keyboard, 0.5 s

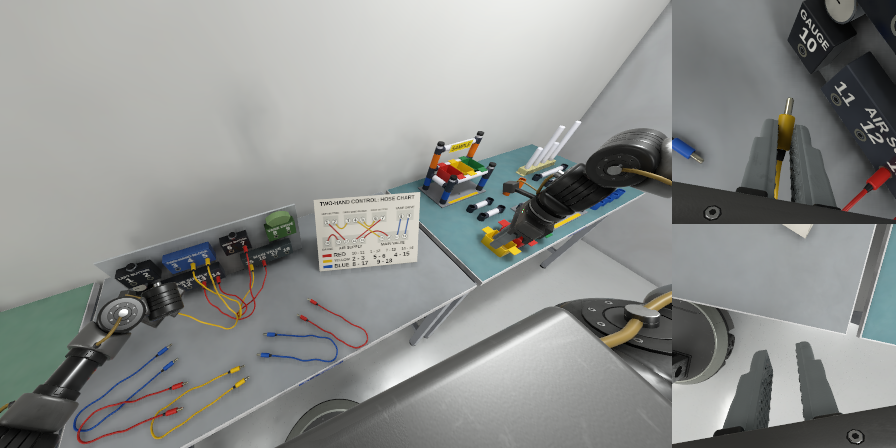R 441 470 393, -19 97 15, 64 0 77, 20. L -544 692 302, -57 78 26, 33 -8 94, 11. Base. Head -21 46. Camera 811, 0 72 70, 100 0 0

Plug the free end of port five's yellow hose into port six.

L> d43 r49 w19 i4 e19 l2 x11
